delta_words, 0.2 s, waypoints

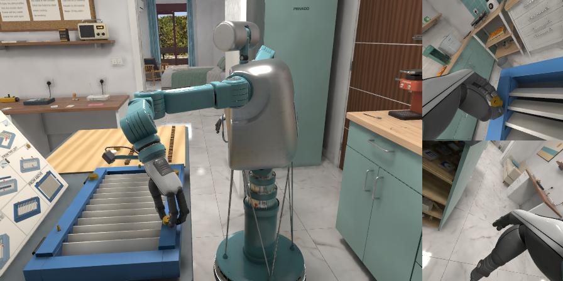R 84 545 1726, 8 100 -2, -96 8 28, 96, tips 15 -12 123, 21 106 124, 4 106 125. L -107 391 589, 0 100 1, -72 0 69, 23, tips 15 -28 125, 22 -65 126, 4 -67 126. Base. Camera 1340, -1 33 94, 100 2 0

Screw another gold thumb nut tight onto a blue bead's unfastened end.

R right 0 L right 1 near 1 ccw 15 close 17t500499500i499502500m500506500
